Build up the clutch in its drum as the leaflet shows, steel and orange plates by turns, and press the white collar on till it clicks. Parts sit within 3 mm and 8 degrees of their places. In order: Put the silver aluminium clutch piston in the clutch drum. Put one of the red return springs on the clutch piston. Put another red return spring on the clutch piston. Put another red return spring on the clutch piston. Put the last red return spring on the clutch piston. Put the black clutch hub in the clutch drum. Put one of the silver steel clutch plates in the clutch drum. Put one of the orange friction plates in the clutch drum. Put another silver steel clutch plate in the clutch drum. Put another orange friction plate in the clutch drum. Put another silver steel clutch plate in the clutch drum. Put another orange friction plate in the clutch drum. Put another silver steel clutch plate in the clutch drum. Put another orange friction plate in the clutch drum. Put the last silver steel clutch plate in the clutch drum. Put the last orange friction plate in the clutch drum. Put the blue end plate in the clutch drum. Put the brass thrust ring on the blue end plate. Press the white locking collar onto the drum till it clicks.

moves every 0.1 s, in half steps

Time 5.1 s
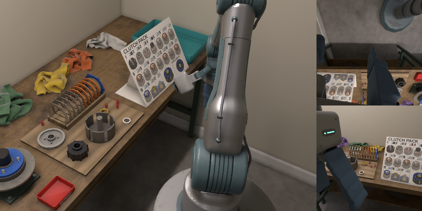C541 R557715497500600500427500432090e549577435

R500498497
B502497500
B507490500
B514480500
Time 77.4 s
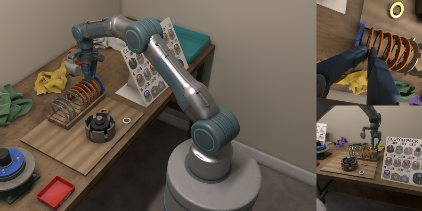C541 R431752577500600499448500414007e494651515

R502520499
R504510502
R506502506
hold
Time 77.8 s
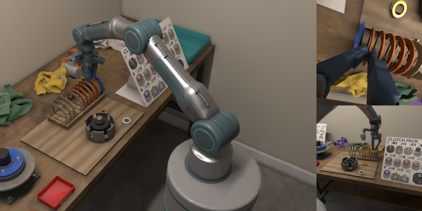C541 R431754578500600499448500414006e494653516

R505496504
R505496504502500499494
hold
hold
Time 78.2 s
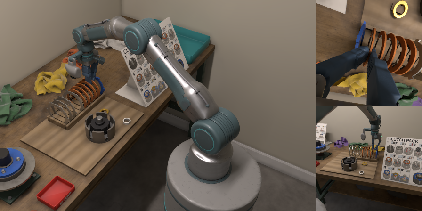C541 R431754578501600500448500414003e494653516

hold
hold
hold
R503480498
R503462498
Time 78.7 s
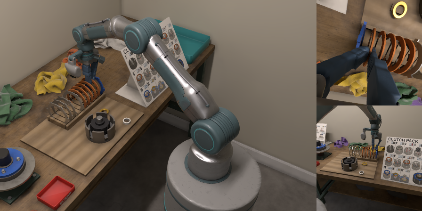C541 R432753578501600500448500414003e494652515

R503436498
R504418495498500504500
R511404472489508513500
R524408446479516524500
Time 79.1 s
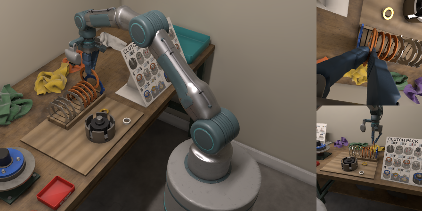C541 R433735575493600495445493417003e499644512

R536434421471522537500
R540466405464526546500
R540486397459528548500
R540490400458530549500
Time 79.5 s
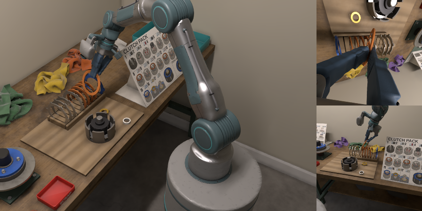C541 R440728557463590478439459432003e517625505

R541492404460530548500
R542490404461530548500
R541492406461528548500
R543498408461528549500
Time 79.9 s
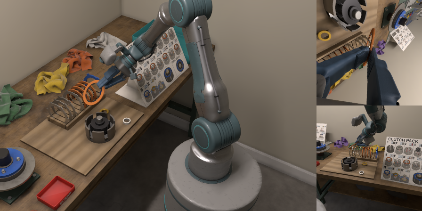C541 R450727534425558469451419467003e529617500

R540526415463528546500
R537554427467524542500
R525576454478516528500
R512582479490508511500
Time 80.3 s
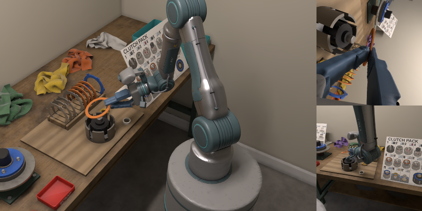C541 R457740521409531474471405491003e528626513

R503566490497502503500
R501542496
R502518499
hold
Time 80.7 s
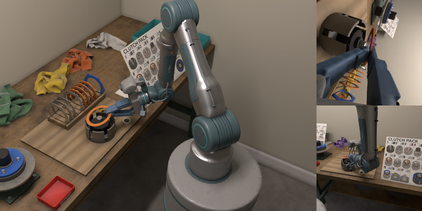C541 R457748521408530474471405492003e524635522

hold
hold
hold
hold
R501512496500498500500
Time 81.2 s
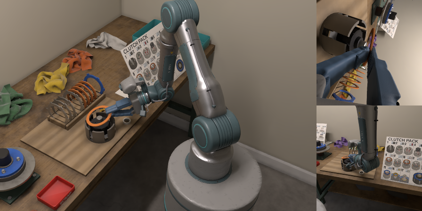C541 R457748521408530474471405492003e524635522

R503526497500494500500
R502528499
R501520498503498499510
R501510496503500499503
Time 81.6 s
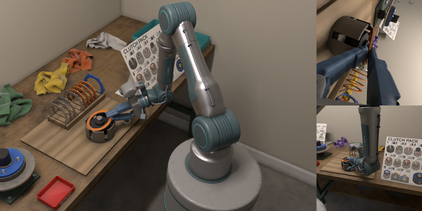C541 R458753520409530471471405490010e522640525

R501502496500500500500
hold
hold
hold
hold
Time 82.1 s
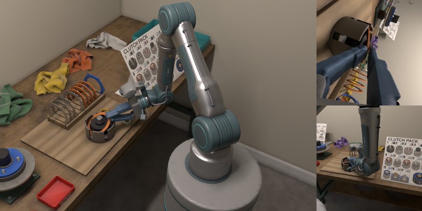C541 R458754520409530471471405491008e522640526

R501498498
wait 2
R512496502505504485500
R520498504509506465500
R515500499516502442500
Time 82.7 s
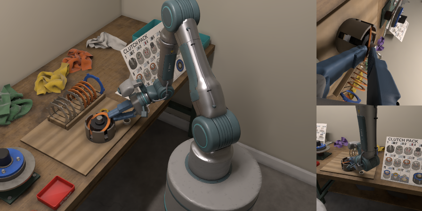C541 R461754521416547475454412488008e524634520

R504506495522500423500
R497510495523500426500
R501512498520500437500
R506514502517500447500
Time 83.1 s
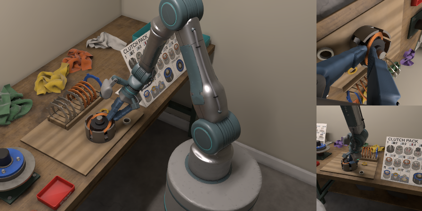C541 R461757521451586484418448477008e523619497

R510514503514500454500
R514516502512500462500
R516516503510500468500
R516514503508502473500
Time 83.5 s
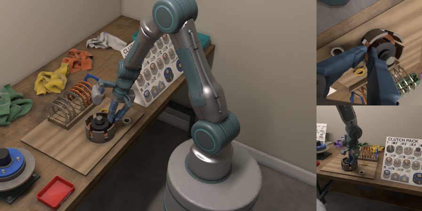C541 R462760522473596491408471473008e518618491

R512508502507502477500
R508502500505500483500
R504500501503500490500
hold
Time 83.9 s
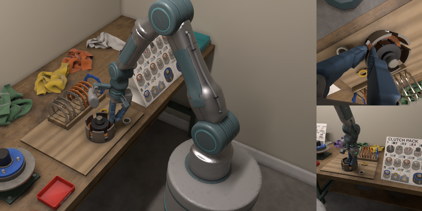C541 R464761522485599495405484473008e515619490

hold
R501484498503500490500
R500466500505500483500
R498460499506500487500
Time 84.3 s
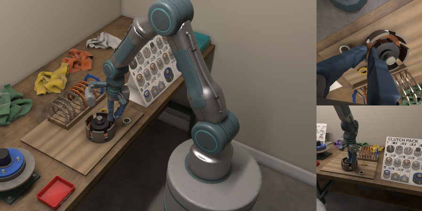C541 R463756522493600497404492472008e515618487

R498460499501498496503
R486446504500494500500
R467432513501486498500
R434440523503472499500
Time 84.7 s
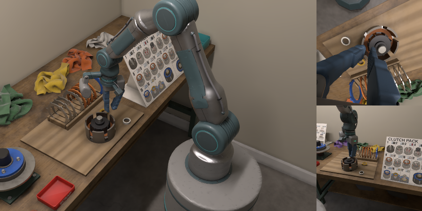C541 R459746523494600497406493467011e518615484

R404460531503462497500
R386480536502456496500
R383492537502452496500
R382498538504452498500
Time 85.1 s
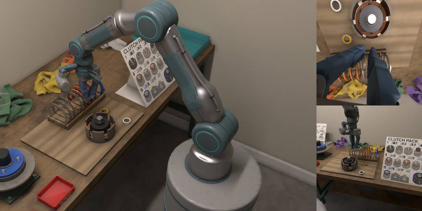C541 R433741533498600498424497435011e504624489

R386500538503454500500
R399502531503460500500
R418506528503466500500
R443510518503476500500
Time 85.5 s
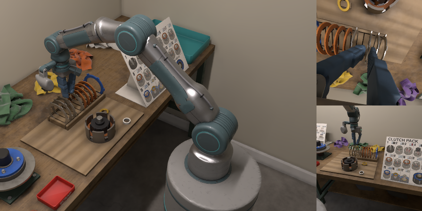C541 R412742539501600499445500416011e489640494

R469514511501486502500
R489508505
hold
hold
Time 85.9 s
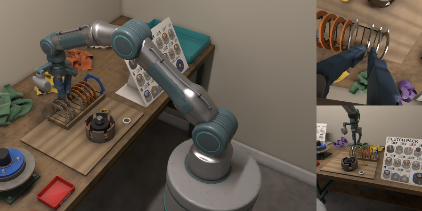C541 R409744540500600500449500414011e485644495

hold
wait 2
R504496502
hold
hold
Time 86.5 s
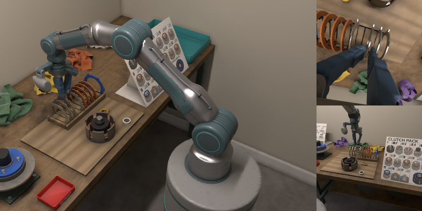C541 R409744541500600500449500414011e486644495

hold
R503508498
R504520500
R504530500
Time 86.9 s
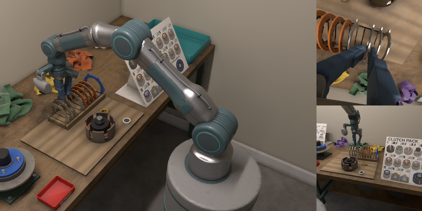C541 R409747541500600500449500414011e485645496

R503532501
R502528499
R504520500
R504508502
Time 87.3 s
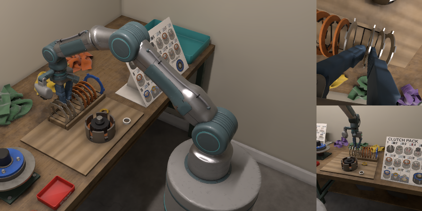C541 R409753541500600500449500414011e484647497

R505500504
hold
R504496500500500500489
hold
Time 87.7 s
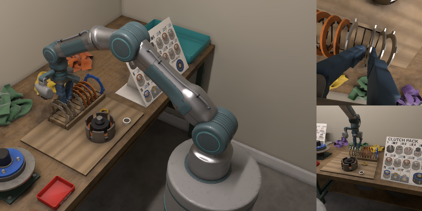C541 R409753541500600500448500414007e484648497

R502498499
hold
hold
hold
R503484501
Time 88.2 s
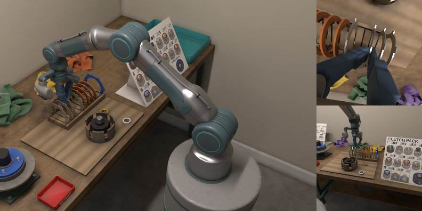C541 R409753541500600499449500414002e484648497

R503468501
R504444500
R506424499499500503500
R512404497496502505500
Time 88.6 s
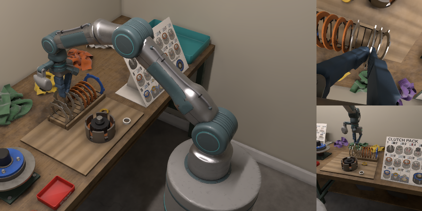C541 R410741541499600499448498414002e487643495

R523400491490504511500
R546428479477510523500
R567462471464518536500
R578484469458520542500
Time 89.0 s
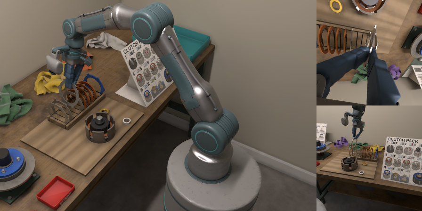C541 R418728537482597485444477420002e501629494

R580492468456520541500
R578494467455520540500
R576492469456520541500
R579490470456522541500
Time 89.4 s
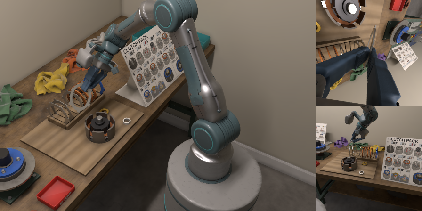C541 R437726529446574460448433447002e519620497

R579492470457522542500
R577494472458520543500
R575502475460518542500
R560536481468516531500
